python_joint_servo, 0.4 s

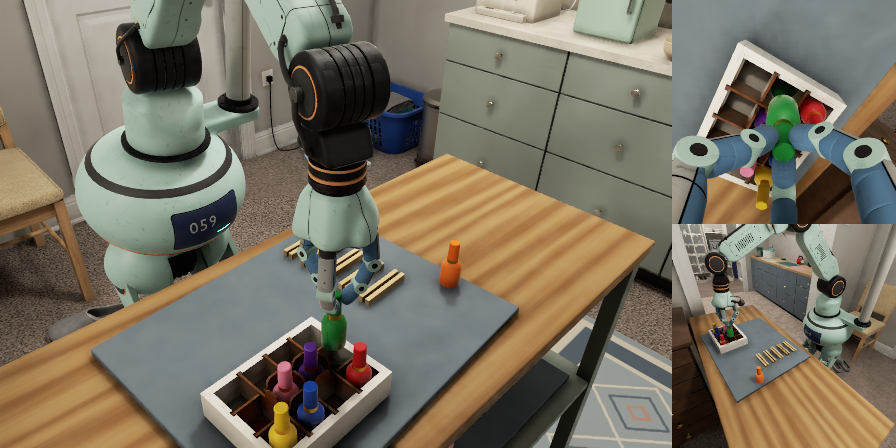R joints 13 30 85 2 57 -15, 531 -125 153, 1 0 -100, 100 2 1, 10, tips 0 -13 146, 11 6 147, -12 7 146. Torso joints 278. Base. Camera 880 -487 586, -58 60 -55, 71 70 1
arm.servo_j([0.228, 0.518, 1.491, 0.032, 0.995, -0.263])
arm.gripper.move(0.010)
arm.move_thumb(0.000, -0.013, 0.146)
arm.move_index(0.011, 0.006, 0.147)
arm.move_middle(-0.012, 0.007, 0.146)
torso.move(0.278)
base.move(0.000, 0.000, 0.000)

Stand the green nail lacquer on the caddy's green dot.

arm.servo_j([0.231, 0.523, 1.493, 0.043, 0.988, -0.272])
arm.gripper.move(0.000)
arm.move_thumb(0.000, 0.000, 0.140)
arm.move_index(-0.006, -0.005, 0.136)
arm.move_middle(0.003, -0.002, 0.136)
